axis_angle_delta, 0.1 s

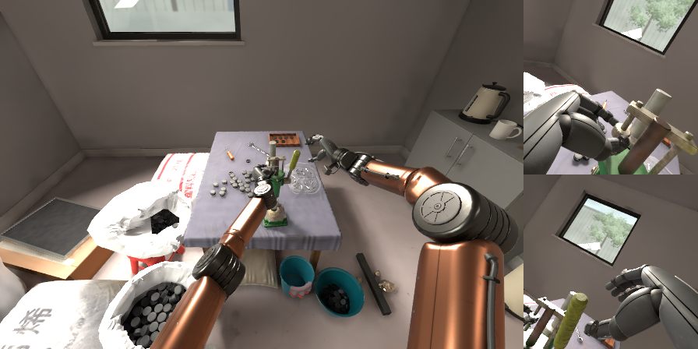R 734 -189 462, 55 53 -64, 72 9 69, 50, tips 12 8 105, 18 71 105, 3 71 105, -10 72 102. L 821 -45 330, 80 -55 -23, -57 -82 0, 8, tips 13 -24 104, 13 -53 105, 5 -36 62, -8 -34 55. Camera 67 -2 881, 79 -2 -62, -2 -100 0

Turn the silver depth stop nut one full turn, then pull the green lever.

right position: -0.1 0.1 0.1; gripper: 5.1; thumb: 0.0 0.0 0.0; index: 0.0 0.0 0.0; middle: 0.0 0.0 0.0; ring: 0.0 0.0 0.0
left position: 0.2 -0.1 -0.2; rotation: -0.02 0.08 -1.00 6.8; gripper: 0.0; thumb: 0.3 -3.1 -1.3; index: 0.5 2.8 -1.4; middle: 0.0 0.0 -0.3; ring: 0.0 0.0 -0.2
